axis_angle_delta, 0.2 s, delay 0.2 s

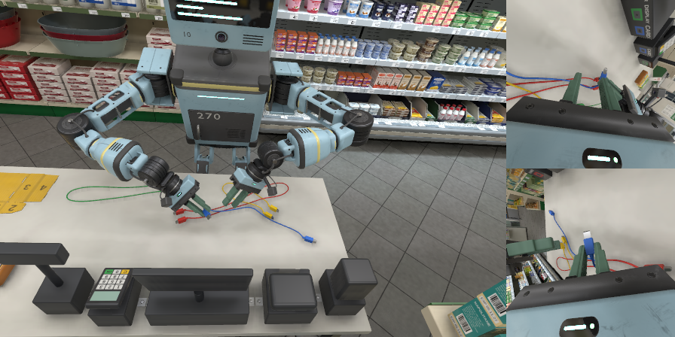R 493 -33 943, 19 73 -66, 36 -67 -64, 15. L 482 52 975, 30 -55 -78, 35 -70 63, 34. Base. Camera 1047 46 1665, -73 8 -68, 3 100 9

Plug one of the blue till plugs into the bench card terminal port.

right position: 3.9 -8.5 -0.4; rotation: -0.77 -0.27 -0.57 16.1; gripper: 0.0
left position: -0.5 2.1 1.3; rotation: 0.77 0.32 -0.55 17.0
base: 0.0 0.0 0.0
